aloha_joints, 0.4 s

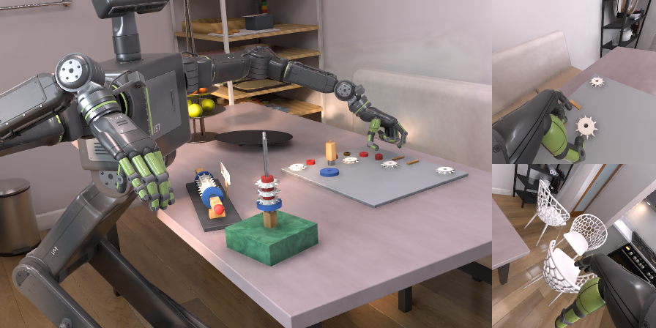R joints 94 112 -66 130 -96 84 -142, 299 -461 268, 0 0 -100, 94 -35 0, 96, tips 15 -12 123, 21 106 124, 4 106 125, -13 107 122, -28 104 102. L joints 85 72 -106 69 109 -27 21, 566 509 60, 17 -38 -91, -91 -42 0, 36, tips 15 -11 112, 15 -82 113, 6 -43 74, -10 -40 66, -21 -39 60. Torso joints 338. Base. Camera 816 -1284 604, -35 89 -30, 93 35 -8
[1.485, 1.248, -1.854, 1.198, 1.900, -0.480, 0.361, 0.38, 0.015, -0.011, 0.112, 0.015, -0.082, 0.113, 0.006, -0.043, 0.074, -0.010, -0.040, 0.066, -0.021, -0.039, 0.060, 1.649, 1.948, -1.149, 2.269, -1.673, 1.464, -2.471, 1.00, 0.015, -0.012, 0.123, 0.021, 0.106, 0.124, 0.004, 0.106, 0.125, -0.013, 0.107, 0.122, -0.028, 0.104, 0.102, 0.338, 0.000, 0.000, 0.000]

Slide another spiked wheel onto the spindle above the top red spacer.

[1.452, 1.210, -1.874, 1.203, 1.858, -0.422, 0.428, 0.38, 0.014, -0.012, 0.112, 0.015, -0.082, 0.113, 0.006, -0.043, 0.074, -0.010, -0.040, 0.065, -0.021, -0.039, 0.059, 1.649, 1.948, -1.149, 2.269, -1.673, 1.464, -2.471, 1.00, 0.015, -0.012, 0.123, 0.021, 0.106, 0.124, 0.004, 0.106, 0.125, -0.013, 0.107, 0.122, -0.028, 0.104, 0.102, 0.338, 0.000, 0.000, 0.000]
